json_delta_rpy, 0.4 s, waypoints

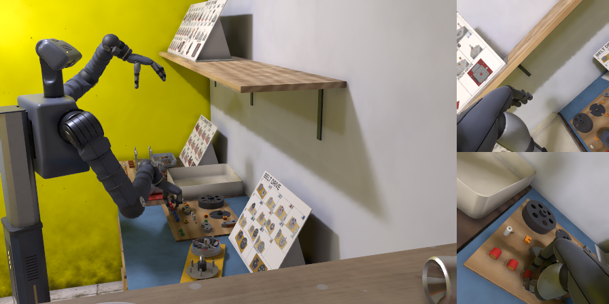R 504 -15 829, -1 0 -100, 94 -35 -1, 2, tips 15 34 124, 16 58 126, 6 44 71, -10 40 63, -21 39 57. L 469 71 1373, 25 -6 -97, -85 46 -24, 96, tips 15 12 123, 21 -106 124, 4 -106 125, -13 -107 122, -28 -104 102. Camera -460 -1789 1609, 56 79 -26, 81 -58 -1

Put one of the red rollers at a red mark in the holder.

{"right": {"position": {"x": 0.0, "y": 0.1, "z": 6.3}, "grip": 0.00, "thumb": {"thumb_x": 0.9, "thumb_y": 9.3, "thumb_z": -2.6}, "index": {"index_x": 1.5, "index_y": -8.9, "index_z": -2.8}, "middle": {"middle_x": 0.0, "middle_y": 0.0, "middle_z": -4.1}, "ring": {"ring_x": 0.0, "ring_y": 0.0, "ring_z": -3.6}, "little": {"little_x": -0.1, "little_y": 1.0, "little_z": -2.9}}, "left": {"position": {"x": -0.1, "y": -0.2, "z": 0.1}}}
